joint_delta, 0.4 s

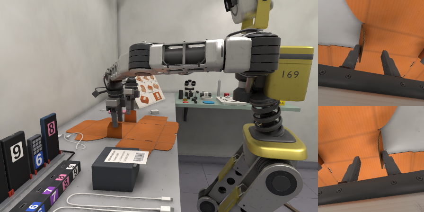R joints 77 27 -83 58 87 -81 24, 570 -183 72, -1 14 -99, 10 -99 -14, 50. L joints 87 3 -106 52 102 -69 53, 551 -5 72, 2 -13 -99, 10 -99 13, 50. Torso joints 394. Base. Camera 140 786 354, 26 -94 -23, -96 -28 2

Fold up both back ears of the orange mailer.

R452509558457607541411474 L455563543549544625447474 T497
